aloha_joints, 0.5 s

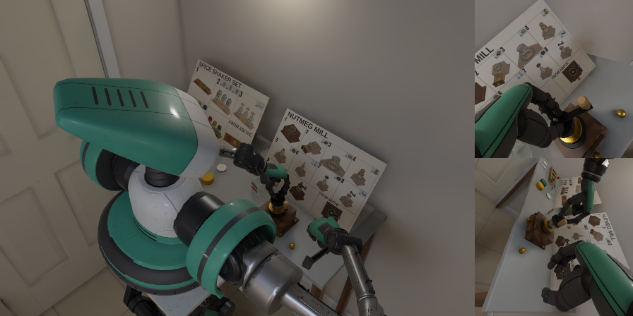R joints -15 88 -13 130 84 -26 -43, 355 -226 1035, 30 -2 -95, 32 94 8, 33, tips 15 23 124, 24 70 125, 6 71 125, -10 40 66, -22 39 59. L joints 45 37 -68 115 29 -67 54, 419 -1 1024, -2 -13 -99, -93 36 -2, 12, tips 15 -33 124, 24 -59 126, 6 -61 126, -10 -43 56, -22 -42 51. Torso joints 436. Base. Camera -302 -527 2051, 51 51 -70, 70 -71 -1
[0.782, 0.640, -1.196, 2.014, 0.509, -1.170, 0.950, 0.12, 0.015, -0.033, 0.124, 0.024, -0.059, 0.126, 0.006, -0.061, 0.126, -0.010, -0.043, 0.056, -0.022, -0.042, 0.051, -0.267, 1.544, -0.224, 2.261, 1.464, -0.451, -0.753, 0.34, 0.015, 0.023, 0.124, 0.024, 0.070, 0.125, 0.006, 0.071, 0.125, -0.010, 0.040, 0.066, -0.022, 0.039, 0.059, 0.436, 0.000, 0.000, 0.000]

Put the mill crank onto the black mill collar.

[0.751, 0.536, -1.209, 2.016, 0.304, -1.408, 1.204, 0.00, 0.016, -0.050, 0.118, 0.022, -0.050, 0.122, 0.005, -0.050, 0.121, -0.011, -0.042, 0.056, -0.022, -0.042, 0.051, -0.267, 1.545, -0.224, 2.261, 1.463, -0.450, -0.752, 0.34, 0.015, 0.023, 0.124, 0.024, 0.070, 0.125, 0.006, 0.071, 0.125, -0.010, 0.040, 0.066, -0.021, 0.040, 0.059, 0.436, 0.000, 0.000, 0.000]
